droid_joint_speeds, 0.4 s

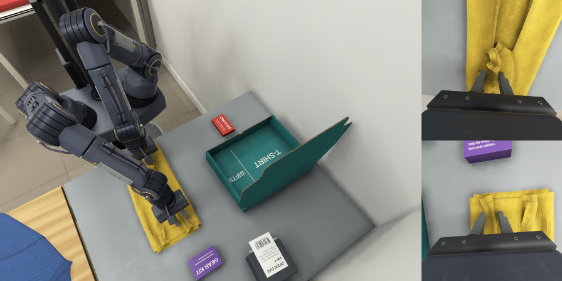R joints -21 65 0 71 -33 34 45, 626 34 26, 34 13 -93, 1 -99 -14, 30. L joints -66 54 -43 116 22 32 13, 368 32 40, 7 7 -100, 1 -100 -7, 30. Torso joints 444. Base. Camera 887 -8 985, -43 27 -86, 53 85 0

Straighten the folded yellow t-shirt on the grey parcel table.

[-0.07, -0.01, -0.13, 0.02, -0.05, 0.08, 0.09, 0.73, -0.02, -0.13, -0.05, 0.01, -0.04, 0.09, -0.01, 0.70, 0.000, 0.000, 0.000, 0.000]
